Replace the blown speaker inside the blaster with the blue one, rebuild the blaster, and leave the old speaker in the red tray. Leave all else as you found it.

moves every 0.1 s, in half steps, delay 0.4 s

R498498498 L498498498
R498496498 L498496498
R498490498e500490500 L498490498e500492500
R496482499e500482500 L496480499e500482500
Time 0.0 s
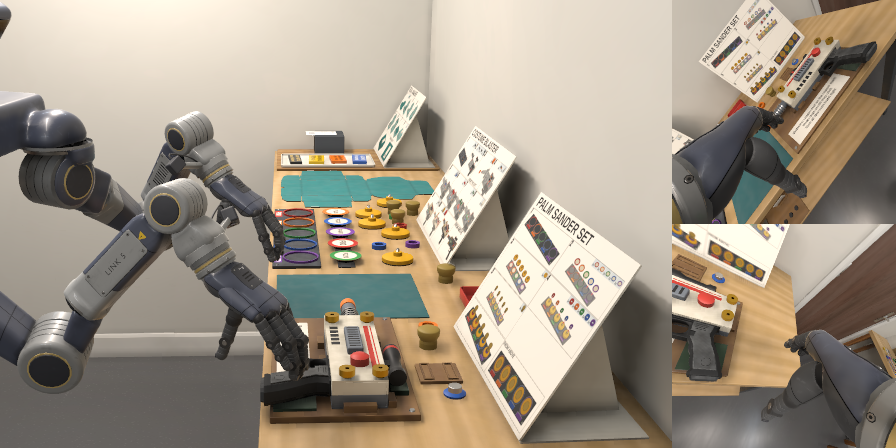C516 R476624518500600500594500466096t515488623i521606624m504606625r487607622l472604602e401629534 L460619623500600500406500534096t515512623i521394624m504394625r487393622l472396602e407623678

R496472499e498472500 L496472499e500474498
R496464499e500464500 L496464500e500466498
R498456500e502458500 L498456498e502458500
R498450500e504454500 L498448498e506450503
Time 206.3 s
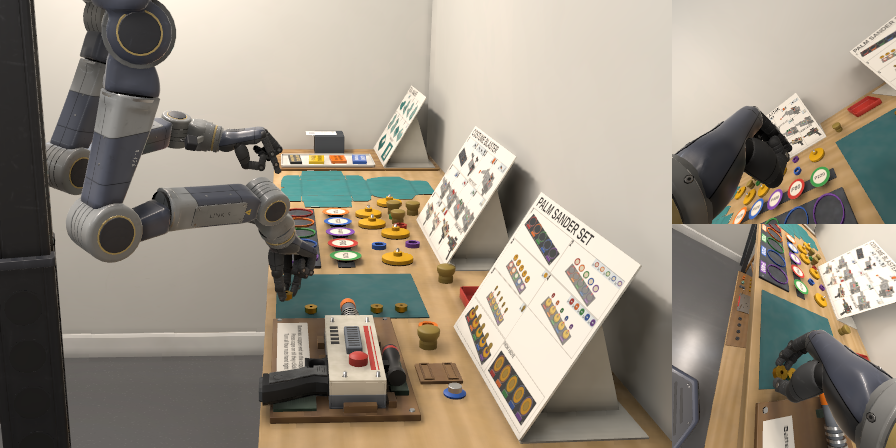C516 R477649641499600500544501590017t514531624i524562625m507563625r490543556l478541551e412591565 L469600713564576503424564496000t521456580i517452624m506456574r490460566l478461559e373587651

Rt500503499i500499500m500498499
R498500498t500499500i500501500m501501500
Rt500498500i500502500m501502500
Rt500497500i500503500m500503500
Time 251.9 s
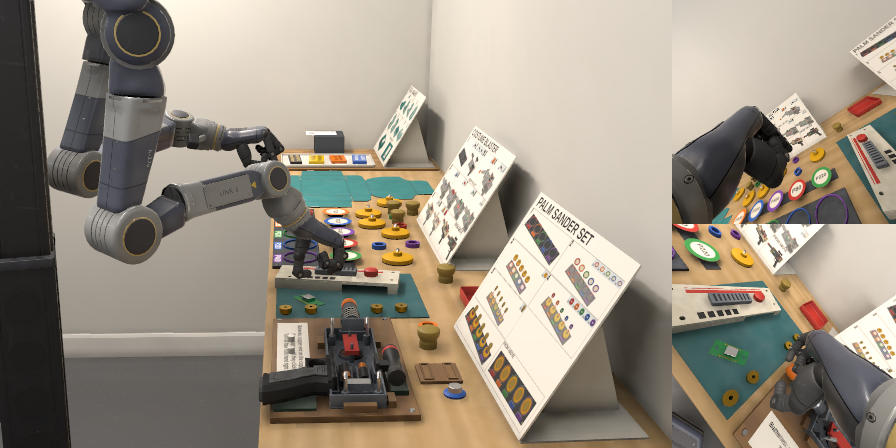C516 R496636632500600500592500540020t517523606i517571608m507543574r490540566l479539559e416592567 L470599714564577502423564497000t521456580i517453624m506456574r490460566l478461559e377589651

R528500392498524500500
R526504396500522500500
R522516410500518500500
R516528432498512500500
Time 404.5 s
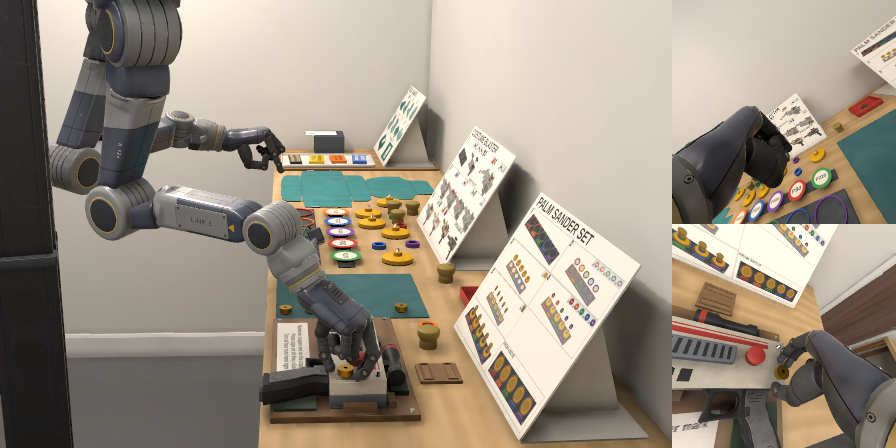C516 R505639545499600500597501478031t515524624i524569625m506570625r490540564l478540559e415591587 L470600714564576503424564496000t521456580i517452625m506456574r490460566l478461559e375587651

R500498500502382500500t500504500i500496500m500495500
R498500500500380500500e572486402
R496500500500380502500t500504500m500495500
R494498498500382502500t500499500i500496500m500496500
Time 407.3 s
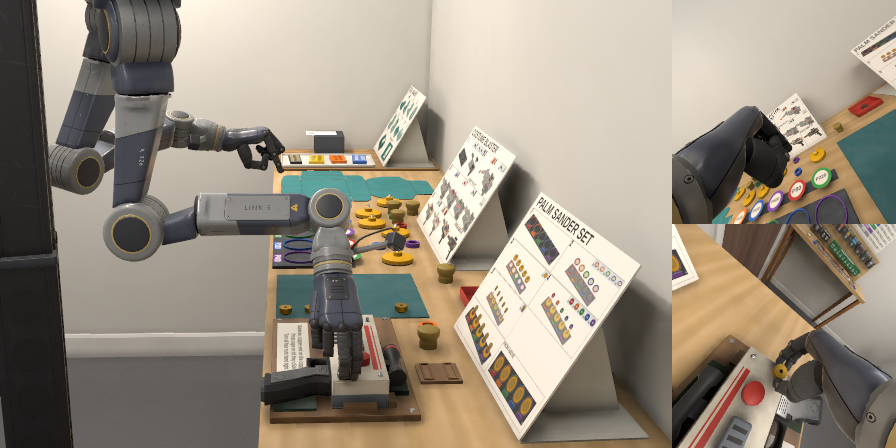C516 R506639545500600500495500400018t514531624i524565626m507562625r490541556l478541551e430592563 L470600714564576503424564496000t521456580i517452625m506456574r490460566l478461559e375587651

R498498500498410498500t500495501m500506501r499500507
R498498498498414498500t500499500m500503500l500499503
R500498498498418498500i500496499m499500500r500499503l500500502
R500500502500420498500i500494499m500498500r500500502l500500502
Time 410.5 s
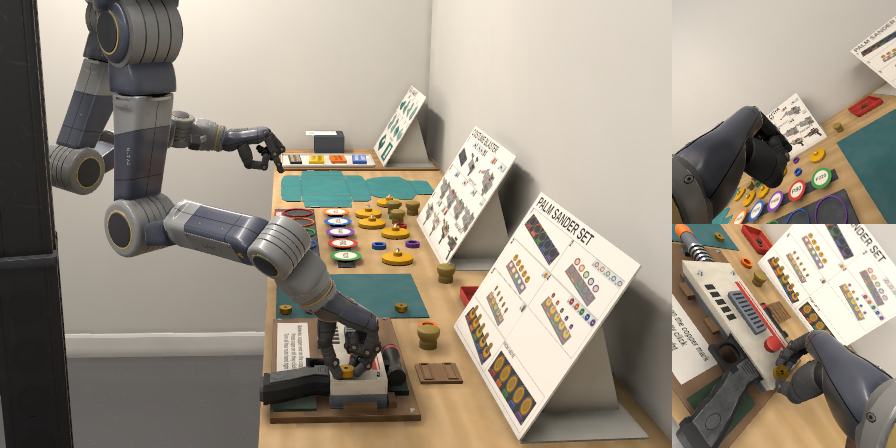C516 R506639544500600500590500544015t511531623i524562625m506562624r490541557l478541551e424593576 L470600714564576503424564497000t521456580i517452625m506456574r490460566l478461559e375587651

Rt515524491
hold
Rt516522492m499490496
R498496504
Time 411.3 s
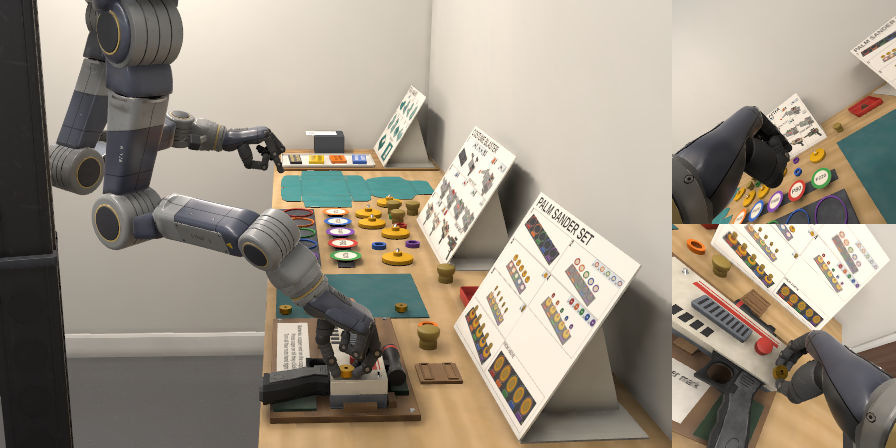C516 R506639544500600500599500511015t511532623i524562625m505562624r490543556l478542551e418592583 L470599714564576503424564497000t521456580i517452625m506456574r490460566l478461559e375587651

R500494506500526496500t513516495
R500496502500508498500t506518493i498489496m501492496
R500496502t506521492i498487495m500489495
Rt506522491
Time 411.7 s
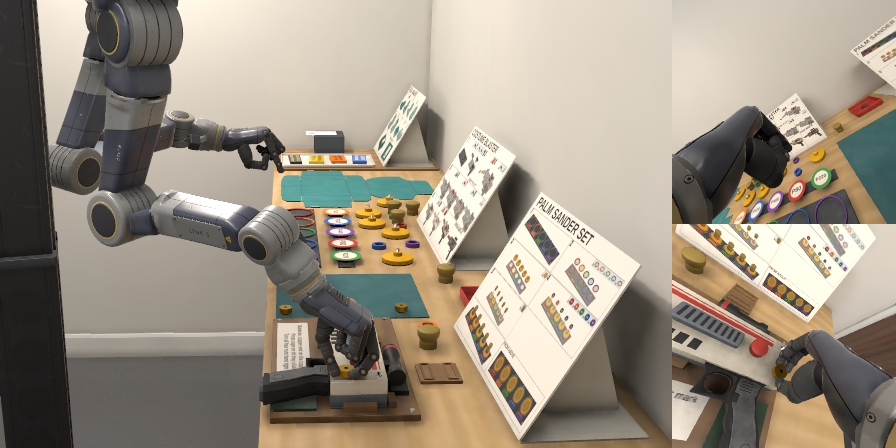C516 R506639544499600500597501476016t518532623i523563625m505562624r490543556l478542551e414590588 L470599714564576503424564496000t521456580i517452625m506456574r490460566l478461559e375587651

hold
Rt505519493i498490496m500491496
Rt502508498i499496499m500496499
Rt500499500i500501500m501500500
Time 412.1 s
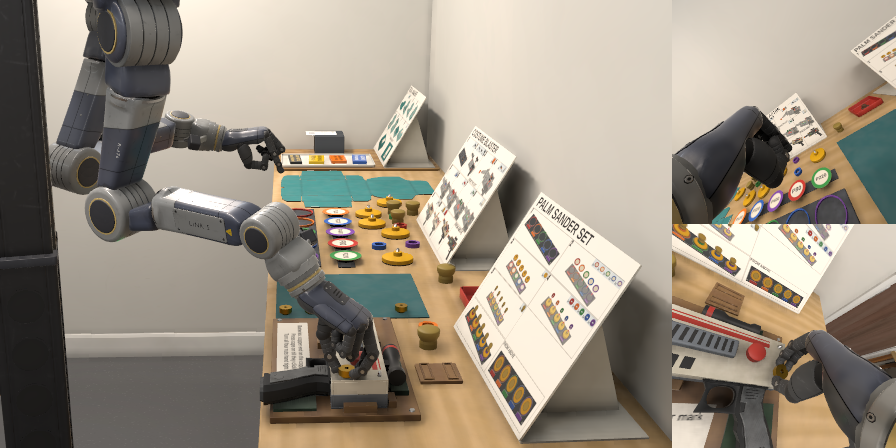C516 R506639544499600500596501474015t517532623i524563625m505562624r490543556l478542551e414590589 L470600714564576503424564496000t521456580i517452625m506456574r490460566l478461559e375587651

Rt501498500i500502500m500502500
Rt501497500i500503500m500503500
Rt501496500i500504500m500504500
Rt499494500i500505500m501506500r500498504l500499501
Rm501506500r500499503l500498505
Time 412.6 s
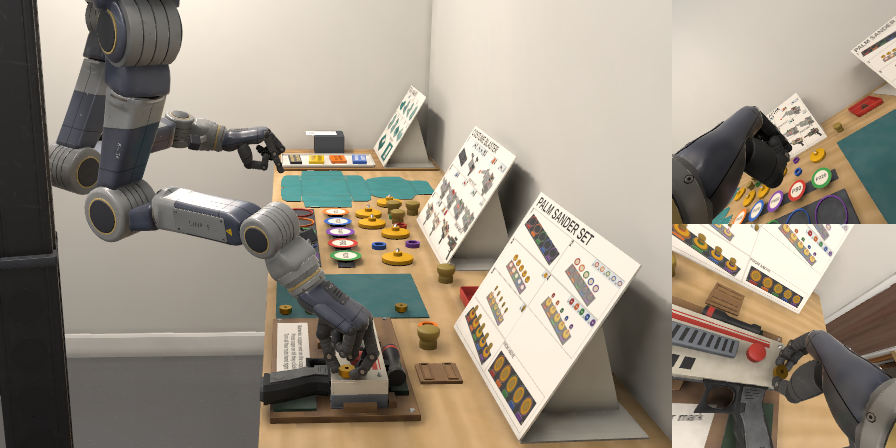C516 R506639544500600500596500473019t517530624i524565625m505563625r490543556l478542551e414590589 L470600714564576503424564496000t521456580i517452625m506456574r490460566l478461559e375587651

Rt498496501m501503501r500498507l500499504
Rl500499503
Rr500500504l500500502
R498492500i499501500r500500502
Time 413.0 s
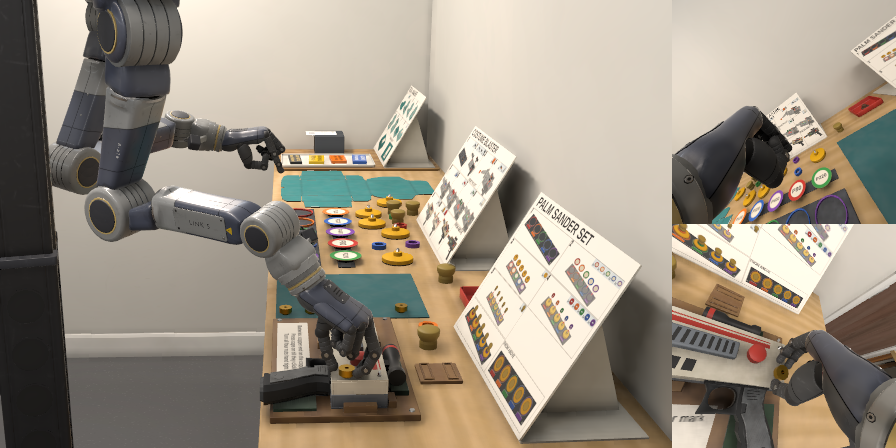C516 R506638545500600500596500473031t517524624i524570625m506570625r490542559l478540554e414590589 L470600714564576503424564496000t521456580i517452625m506456574r490460566l478461559e375587651

R498484500r500500502l501500502
R498478500
R498474502500498500500r500500502l500500502
R494470524500490500500r500499501l500500502
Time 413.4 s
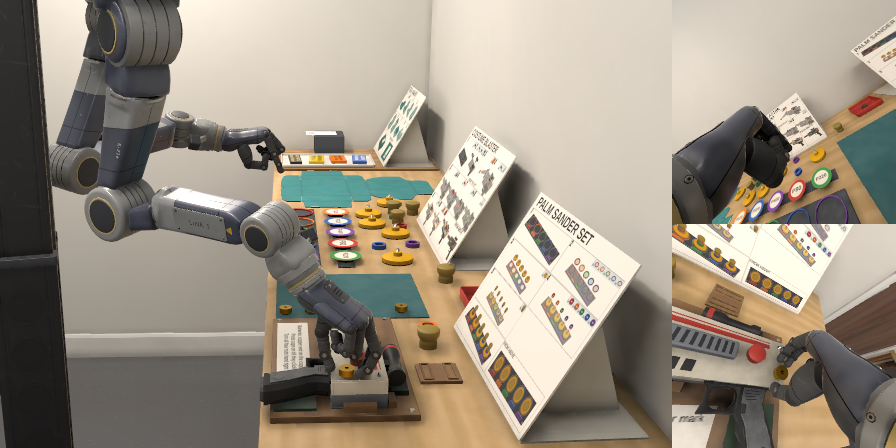C516 R506638545500600500596500473033t515523625i524570625m506570625r490541564l478540556e414590589 L470600714564576503424564496000t521456580i517452625m506456574r490460566l478461559e375587651

R488468554500484500500
R484478584500476500500
R480492604500468500500l501499500e460482528
R480498612500462500500e460482524
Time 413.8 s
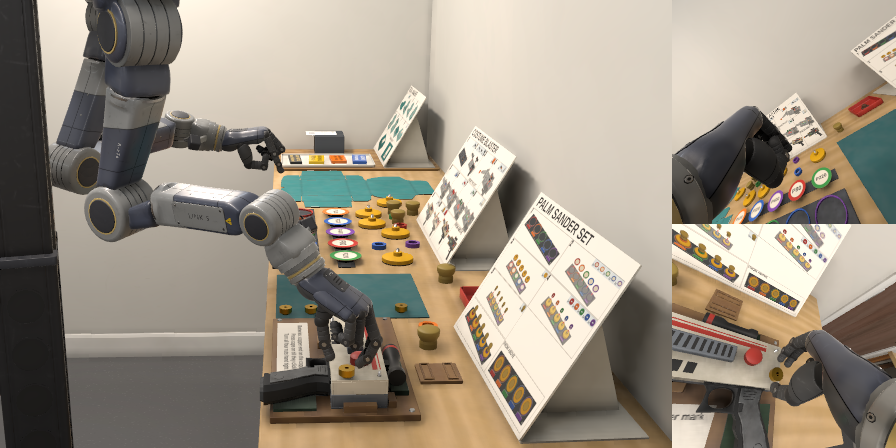C516 R505632549500600500597500478033t515523625i523571625m506570625r490540566l478540559e413590589 L470600714564576503424564496000t521456580i517452625m506456574r490460566l478461559e375587651

R480500614502458500500e462484512
R480500612502454500500e466488498
R480500612500452500500e474492490
R480500612500450500500e482498482
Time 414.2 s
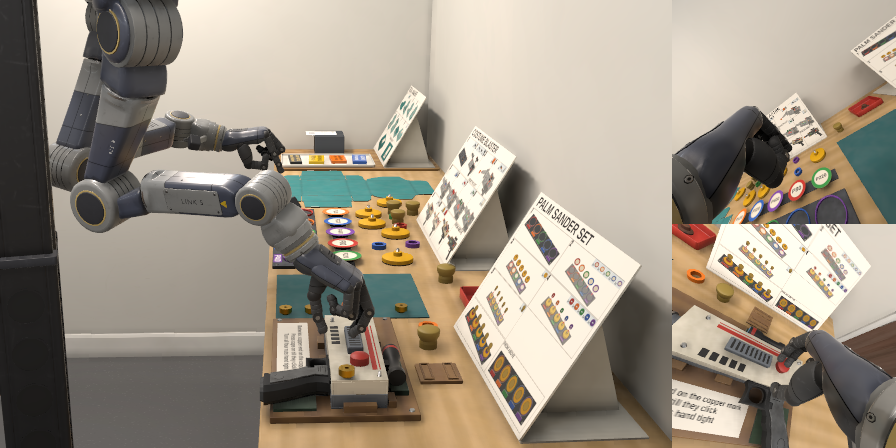C516 R502630568500600499600500499033t515523625i523571625m506570625r490540566l479539559e405586594 L470600714564576503424564496000t521456580i517452625m506456574r490460566l478461559e375587651

R480500612502450500500e492504474
R480500612502450500500e502508468
R480500612502450500500e514514464
R480500612502452500500e528518462
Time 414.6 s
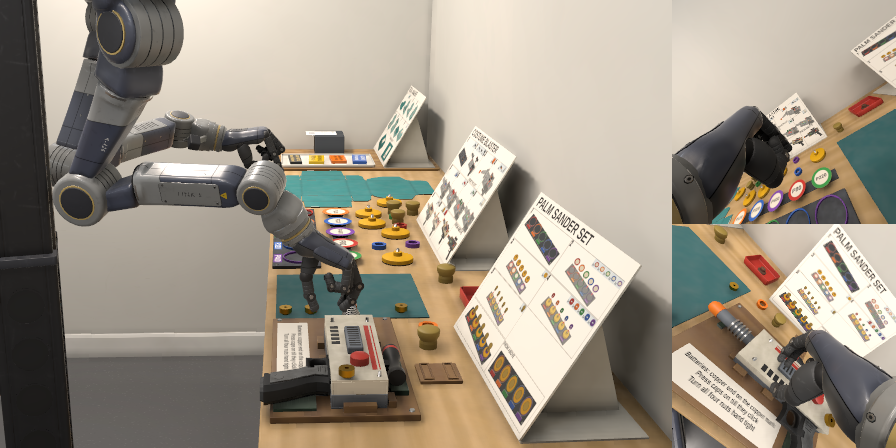C516 R498630593500600499594500534033t515523625i523571625m506570625r490540566l479539559e398585593 L470600714564576503424564496000t521456580i517452625m506456574r490460566l478461559e375587651

R480504610500454500500e540522460
R480518606500458500500
R482536600502462500500
R486552576502470500500
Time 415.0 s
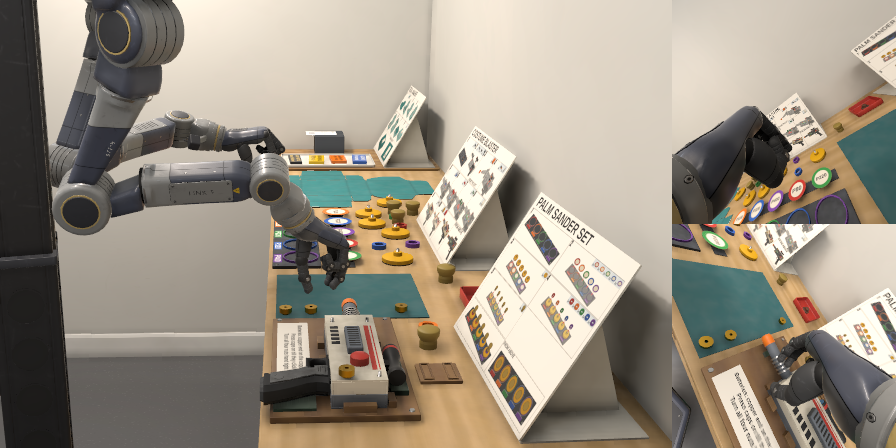C516 R493630621500600500572500570033t515523625i523571625m506570625r490540566l479539559e401587585 L470600714564576503424564496000t521456580i517452625m506456574r490460566l478461559e375587651

R492562546502478500500
R496552522502486500500
R498536508502494500500
R498518500502498500500
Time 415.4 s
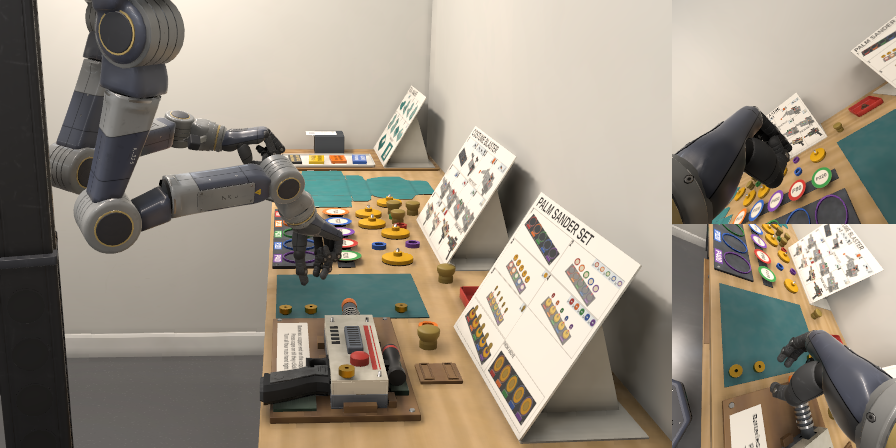C516 R490637639500600499552501585033t515523625i523571625m506570625r490540566l479539559e414592575 L470600714564576503424564496000t521456580i517452625m506456574r490460566l478461559e375587651

hold
R500500498
hold
hold
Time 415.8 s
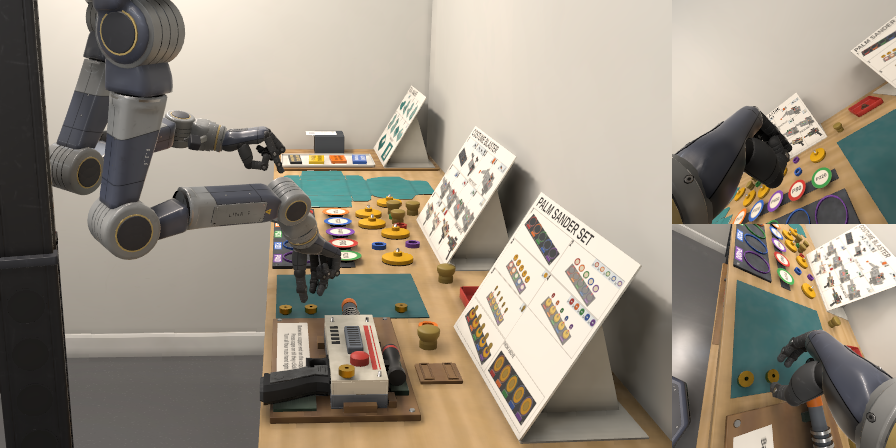C516 R490646643500600499546501589033t515523625i523571625m506570625r490540566l479539559e418593573 L470600714564576503424564496000t521456580i517452625m506456574r490460566l478461559e375587651

hold
hold
hold
hold
hold
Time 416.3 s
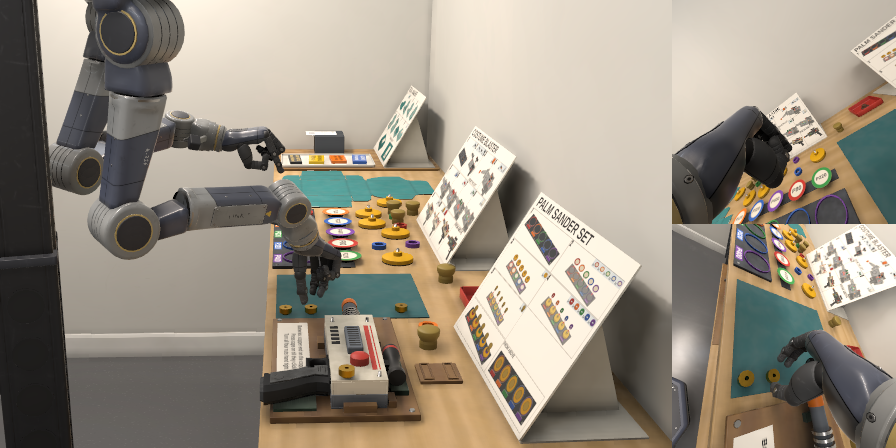C516 R490646643500600500546500589033t515523625i523571625m506570625r490540566l479539559e418593573 L470600714564576503424564496000t521456580i517452625m506456574r490460566l478461559e375587651

hold
R498500498
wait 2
R500508498
R500518500
R500520500
R500520500502500498500
R500520498
R498516498t500505500i500497501m500495500
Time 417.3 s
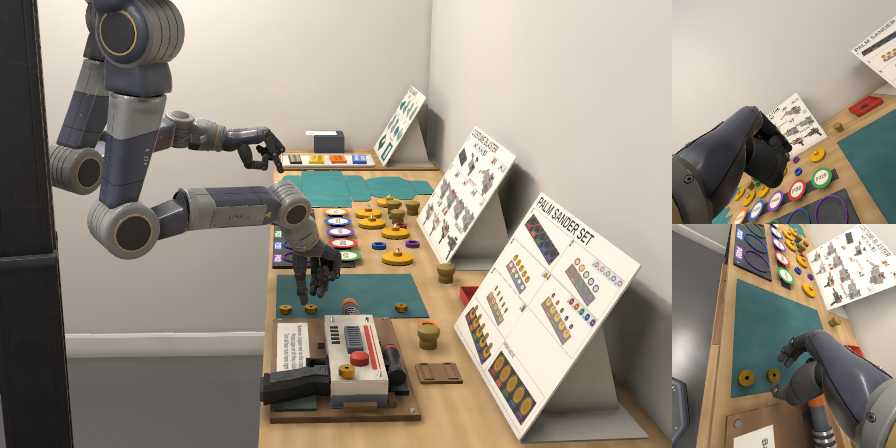C516 R490648642500600500546501589033t515523625i523571625m506570625r490540566l479539559e418593573 L470600714564576503424564496000t521456580i517452625m506456574r490460566l478461559e375587651

R500508500t500506500i500491501
Ri500496500m500494500
R498500498t499506500i500494500m500495500
Rt500505499i500497499m500498499
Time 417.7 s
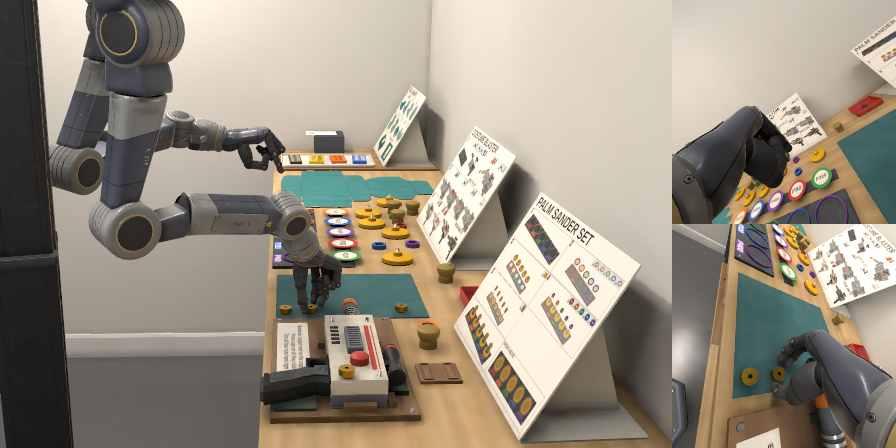C516 R490652643500600500546500589032t515524625i523571625m506570626r490540566l479539559e418593573 L470600714564576503424564496000t521456580i517452625m506456574r490460566l478461559e375587651

Rt500509498i500495499m500496499r500501498l500501499
R500498500500498500500t501515496i499492498m500494498r500500497l500500497
R500486500500496500500t501516496i499492498m500493498
R500470498500494500500i499491498r500500497l501500497
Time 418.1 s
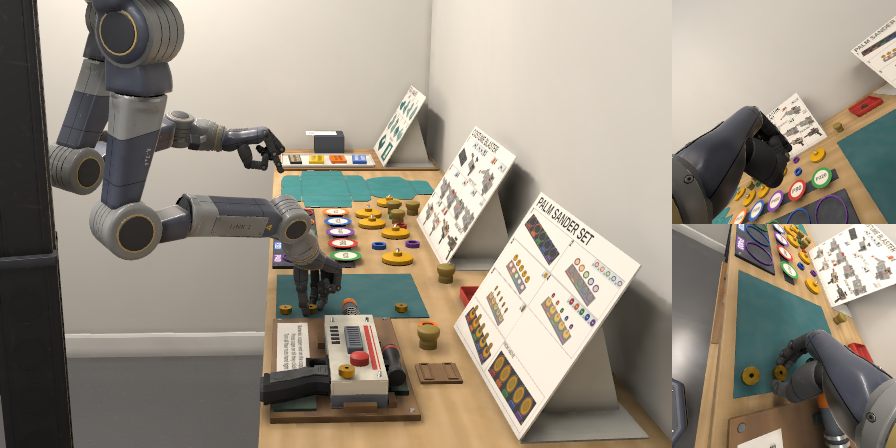C516 R490653643500600500546500589021t515528625i523564626m506563626r490540566l479539559e419593573 L470600714564576503424564496000t521456580i517452625m506456574r490460566l478461559e375587651

R504442488500482500500t501513496r500500497
R512420474500466500500t501510497i499493498m500495498l501501498
R526416450500452500500t501508498i499495499m500496499r500500497l500500498
R540428428500440500500t501506499i499496499m500497499l500500498e592496456
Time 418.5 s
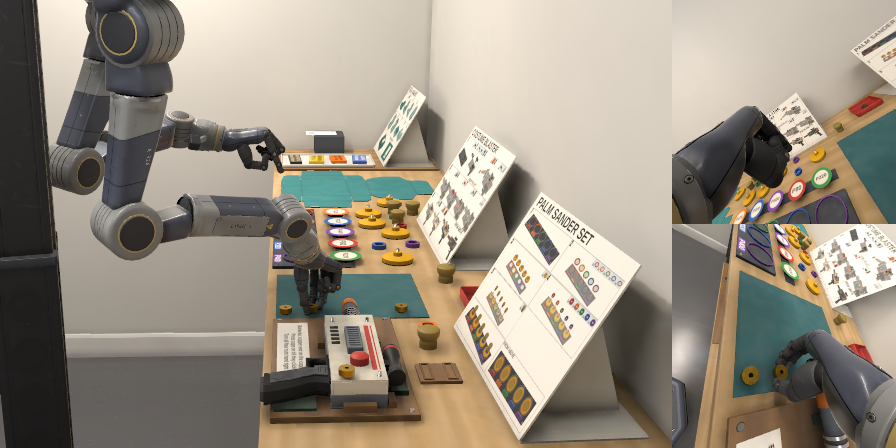C516 R491650643500600500544500590017t515531624i524563626m506562625r490540563l479539556e419593572 L470600714564576503424564496000t521456580i517452625m506456574r490460566l478461559e375587651

R552452410500432502500t501505499m499498499r500501498l500501498
R558476398500430502500t501504499i499497499r499502500l500501500
R560488396500430500500t501504499m500499499
R558494396500436500500t501503499r500501502l500500502
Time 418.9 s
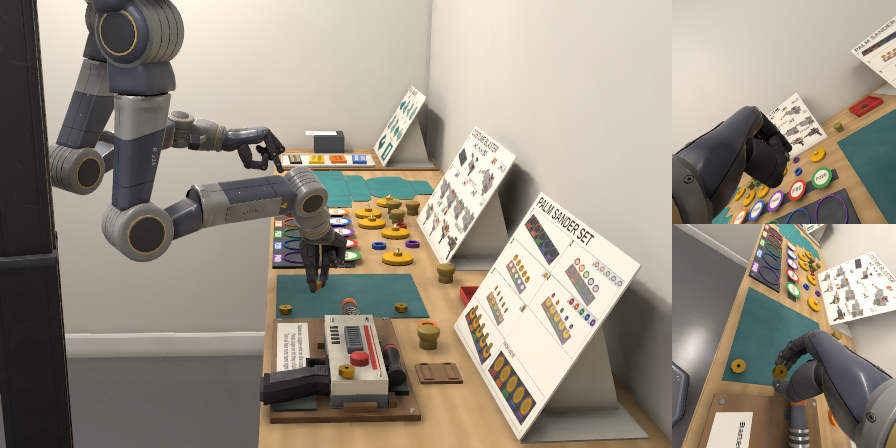C516 R495635635501600500518500598017t515530624i524563626m507562625r491540560l479540554e431593567 L470600714564576503424565496000t521456580i517452625m506456574r490460566l478461559e375587651

R550496408500450502500i499498499r500500503l500499502
R542498426500462502500t501506499i499497499
R528502450500476500500t501509498i499495499m500497499r499500500
R516506470500488500500t502514496i499493498m500495498r500501497l500501498
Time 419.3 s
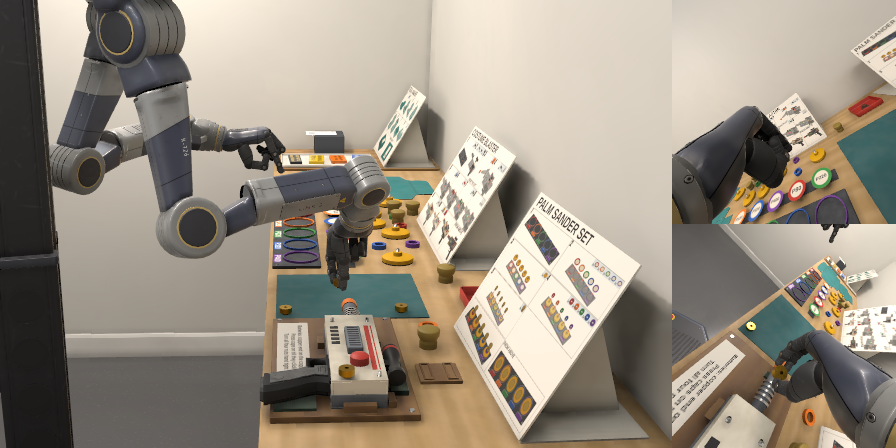C516 R509630611501600500461500592018t515529625i524563626m506562625r490541560l479541554e454586555 L470600714564576503424564496000t521456580i517452625m506456574r490460566l478461559e375587651

Rt502514496i499492498m499494498l501501498
R500502498t501512496m499495498l501501498
R498500500498500498500t501510498i499493498r500501497l500501498
Rt501509498m500496499
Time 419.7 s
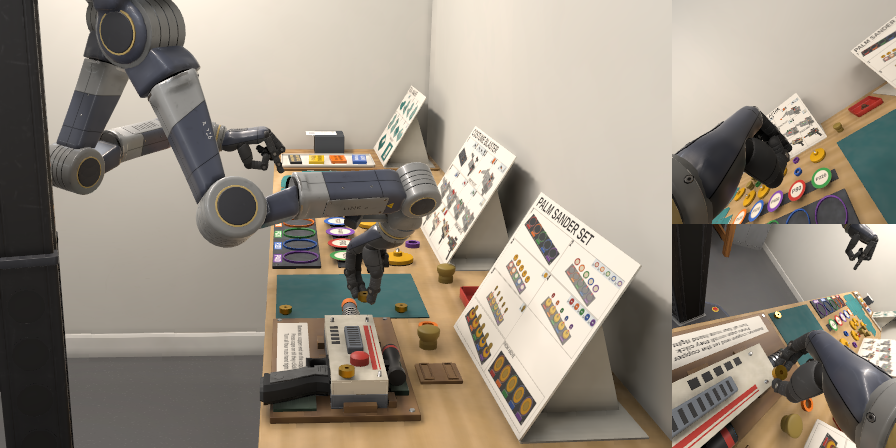C516 R515631599500600501444499583018t515530625i524563626m506562625r490541561l478540555e464580551 L470600714564576503424564496000t521456580i517452625m506456574r490460566l478461559e375587651

Rl500501498
Rt501509498i499495498m501497499
Rt500507498m500498499
Rt500505499i499496499m500499499r500500501l500499501
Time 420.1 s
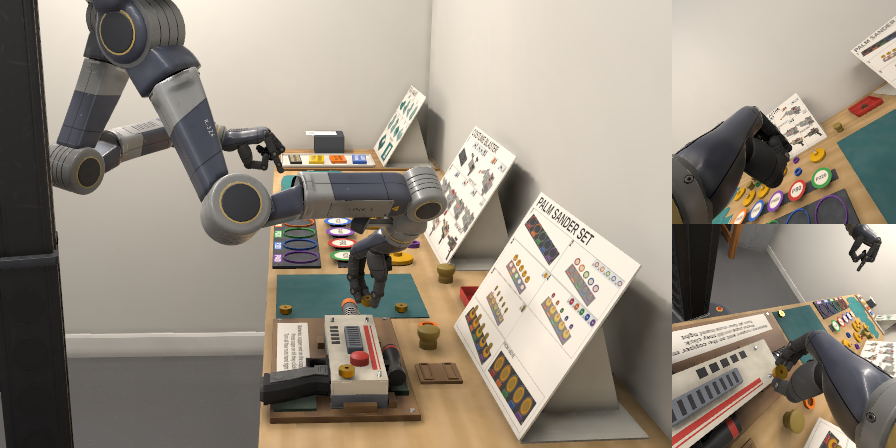C516 R516631598500600500443500582017t516530624i524563626m506561625r490542558l478541552e464580551 L470600714564576503424564496000t521456580i517452625m506456574r490460566l478461559e375587651

Rt500504499i499497499r500499502l500499502
Rt501507498i499496499m500498499l501499503
R498500500t501508498i499495499l501500501
R498508502t501510497i499494498m500496499r500500499
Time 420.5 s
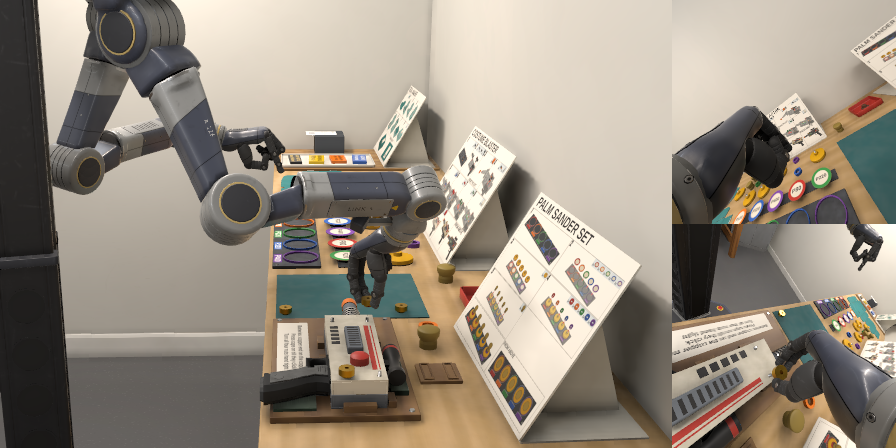C516 R516631598500600500443500582017t515530625i524562625m506561625r490543556l478542551e464580551 L470600714564576503424564496000t521456580i517452625m506456574r490460566l478461559e375587651

R496518502t501513496i499492497m500495498r500501498l500501498
R496522502
R496520504500500500500i499492498m500495498
R496514502t502516495i498491497m500493497
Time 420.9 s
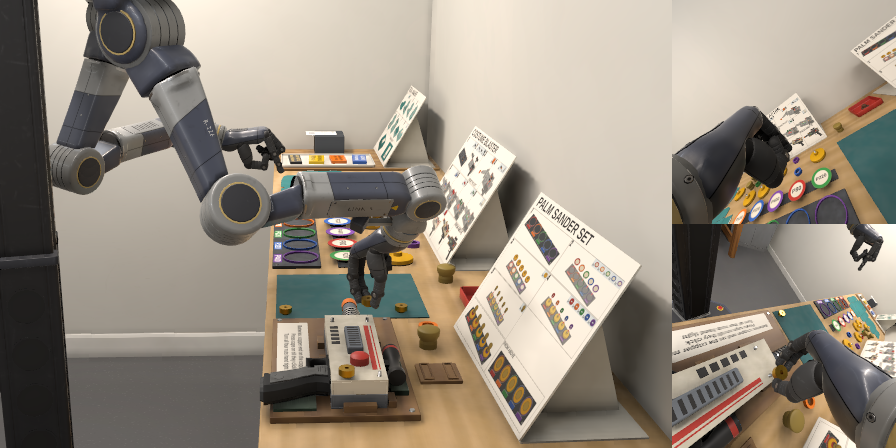C516 R516632598500600500443500582017t515530624i524563626m506562625r490542558l479541553e464580551 L470600714564576503424564496000t521456580i517452625m506456574r490460566l478461559e375587651

R496508500i498490497r499501499
R498506500
R498506500
hold
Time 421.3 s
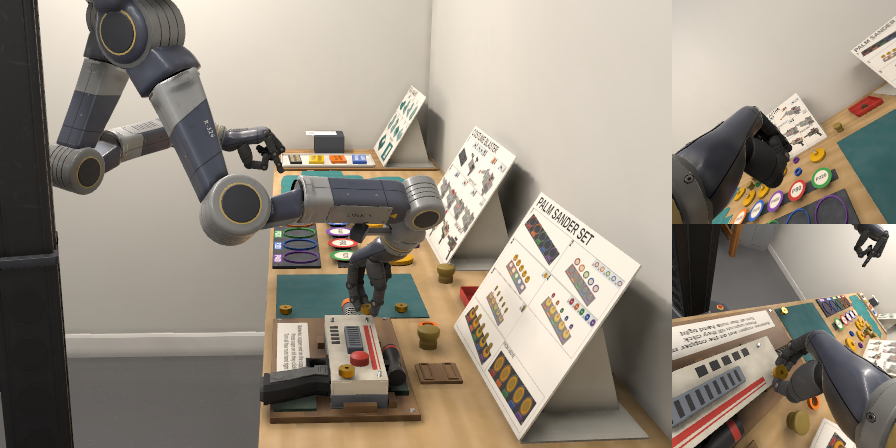C516 R516637599500600500443500582016t515531624i524562625m506561625r490543557l478542551e464581552 L470600714564576503424564496000t521456580i517452625m506456574r490460566l478461559e375587651

hold
hold
hold
Re498506514
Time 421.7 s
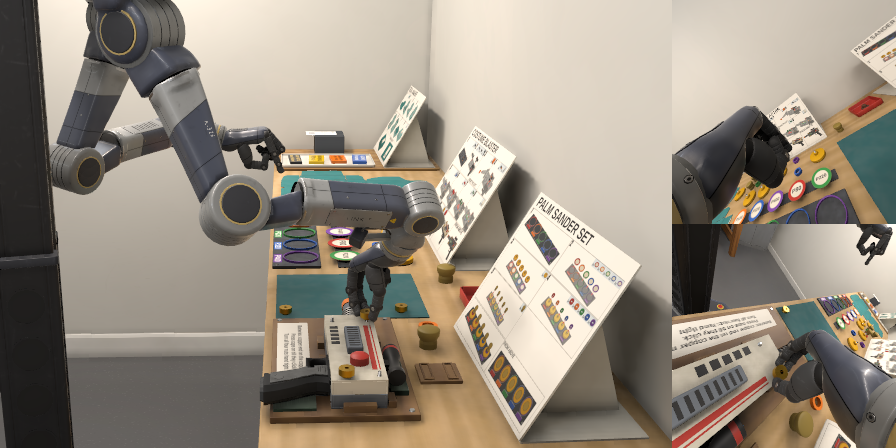C516 R516638599500600500443500582016t516530624i524562625m506561624r489543556l478542551e464581552 L470600714564576503424564496000t521456580i517452625m506456574r490460566l478461559e375587651

Rt501515496i498491498m500494498e494512526
Re494512528
Re494510528
Rt501513496i499493497m500495498e494510528
Rt500508498i499495498m500497499l500500499
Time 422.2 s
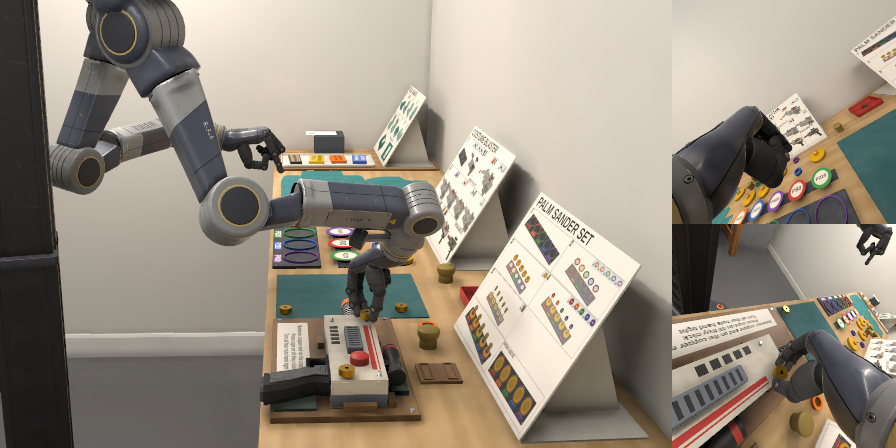C516 R516638599500600500443500582016t516530624i524562626m506561625r489543556l478542551e463582555 L470600714564576503424564496000t521456580i517452625m506456574r490460566l478461559e375587651

Rt500506498i499496498m500498499
Rt500506499i499496499r500499501l500500501
Rt500507498
Rt501511497i499494498m500496498
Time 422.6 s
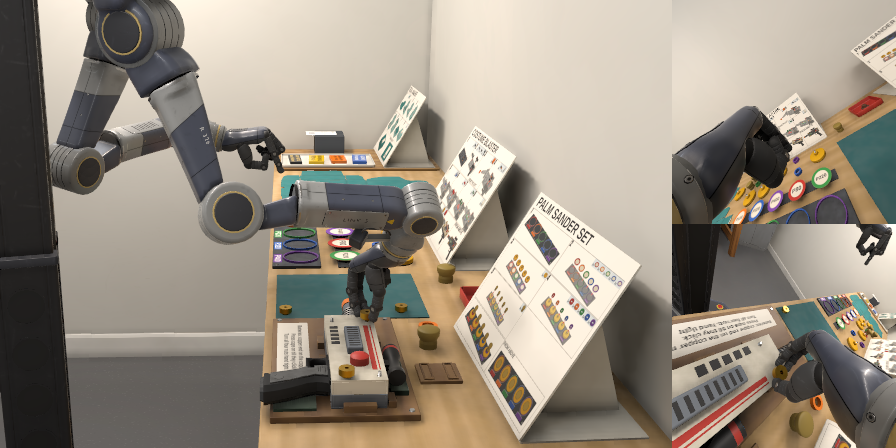C516 R516638599500600500443500582017t516530624i524562625m506561625r489543556l478542551e461584560 L470600714564576503424564496000t521456580i517452625m506456574r490460566l478461559e375587651

R498500500500502500500t501514496i499492498m500495498l501500500
R498500500500536500500r500501499
R498498500500584500500t501515496i498492498m500495498
R496498502500610500500t501514496l500500499
R496500502500618500500t501512497i498493498
R496500502500618500500t502511497i499494498m500496499r500500499
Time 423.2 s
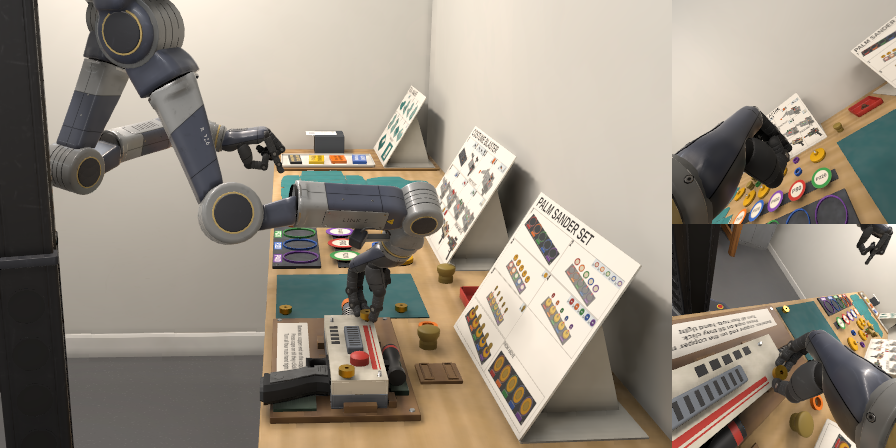C516 R516638599500600500446500584017t516530624i524562625m506561624r490542557l478542552e458586560 L470600714564576503424564496000t521456580i517452625m506456574r490460566l478461559e375587651

R498500502498618500500t503510498i499495498m500497499
R498500502498610500500t503509498
R496498502500598498500t503508499
R496500502500590498500t503508498i499496499m500497499
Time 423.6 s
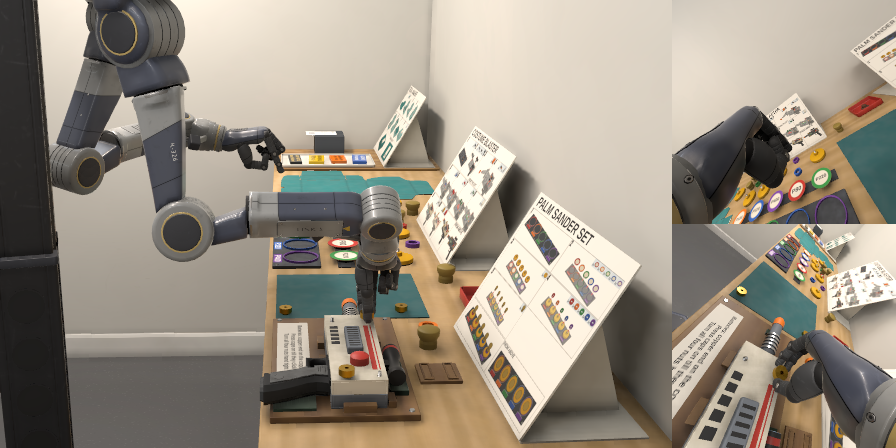C516 R516638599499600500536500593017t514530624i524561625m506561625r490543556l478542551e434593568 L470600714564576503424564496000t521456580i517452625m506456574r490460566l478461559e375587651

R498500504498584498500i499495499
R498500504498578500500t503507498i499496499r500500501l501500501
R498500504500576500500t502506499m500498499e500500500
R498500504500576500500r500499502l501499502
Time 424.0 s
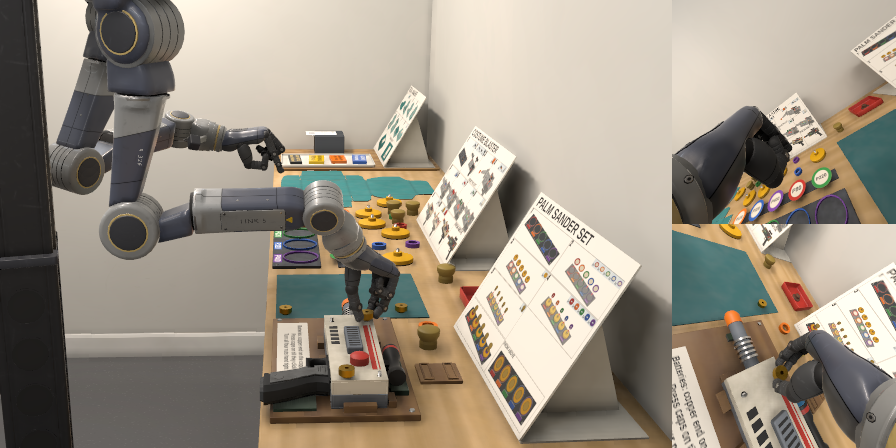C516 R515638599499600501587500549017t514529625i524562625m506561625r490543556l478542551e417592575 L470600714564576503424564496000t521456580i517452625m506456574r490460566l478461559e375587651

R498500506498578500500t503508498m500497499
R498500506498580500500
R498502504500586500500t504507499
R500500504498594502500
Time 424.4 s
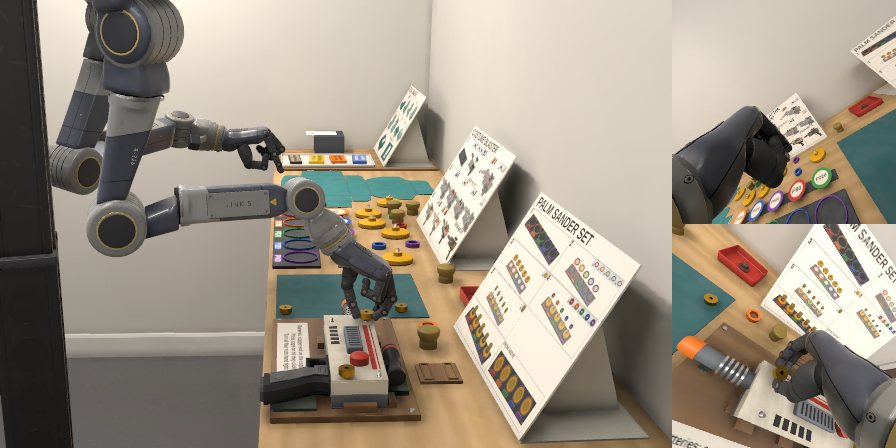C516 R516638599499600501599501483018t514529625i524562625m506562625r490543557l478541552e416592575 L470600714564576503424564496000t521456580i517452625m506456574r490460566l478461559e375587651

R500500502498604502500t502503499i500498499m500498499
R500500502498612502500t499500500i499500500m500501500
R500498504498554502500t500498500i500502500m500502500
R500498502498460502500t500497500i500503500m500503500
